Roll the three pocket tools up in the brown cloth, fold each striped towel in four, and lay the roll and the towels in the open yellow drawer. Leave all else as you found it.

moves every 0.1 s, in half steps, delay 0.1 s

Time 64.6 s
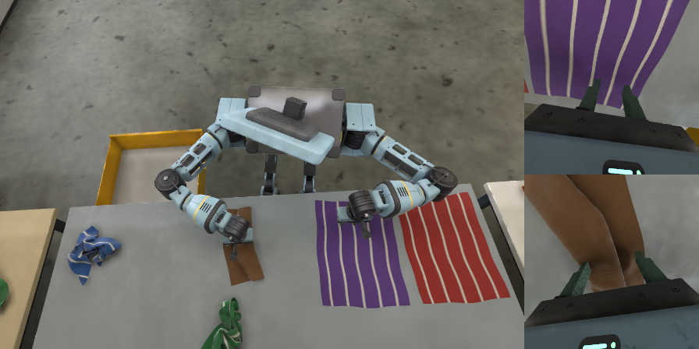C563 R467794320490600499401490488080e406743362 L573776335500600500400500498039e645737358

R481506500
R476506499
R476506499
R475500497
R473498498
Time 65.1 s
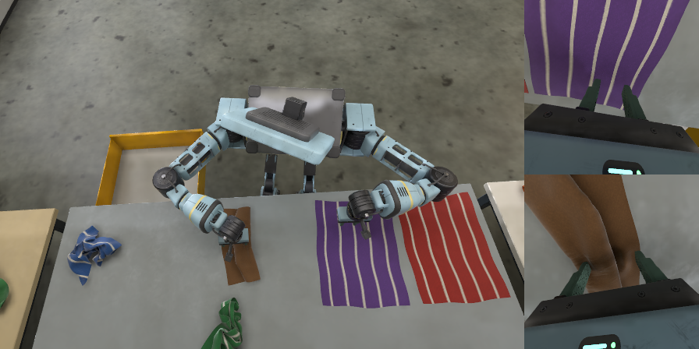C563 R462795320490600499401490488080e403743365 L573776335500600500400500498039e645737358

R472496496
R472498496
R472498496
R473500498
R473500498
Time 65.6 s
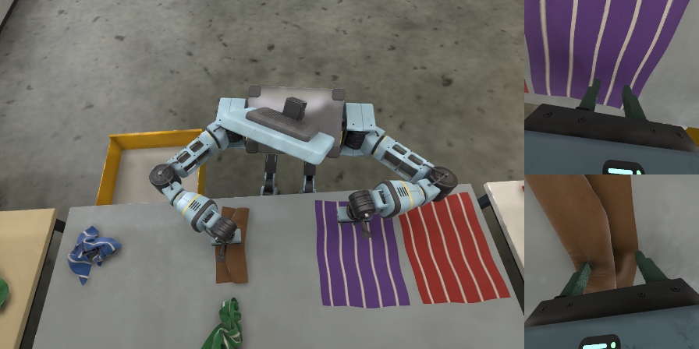C563 R455794319490599499401490488080e399743369 L573776335500600500400500498039e645737358

R473500498
R475500497
R475502497e490494511
R477502498
R480500498
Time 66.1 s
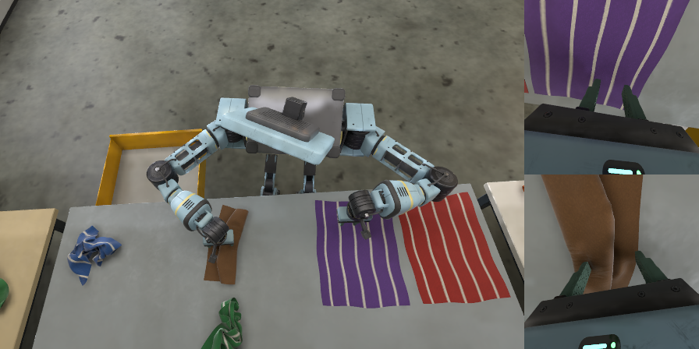C563 R448794318490599499401490488080e396743372 L573776335500600500400500498039e645737358

R487500499
hold
hold
hold
R522484510500502496494
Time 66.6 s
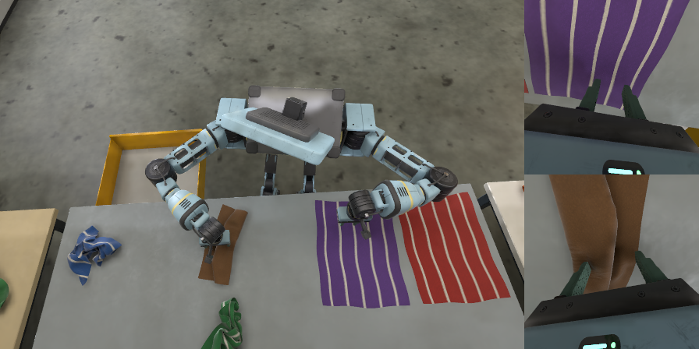C563 R446794318490599499401490488080e395743373 L573776335500600500400500498039e645737358

R545466519500504493500
R561452526500504493494
R566446530501504490500
R562450527501504490494
R550460523502504492500e515480486
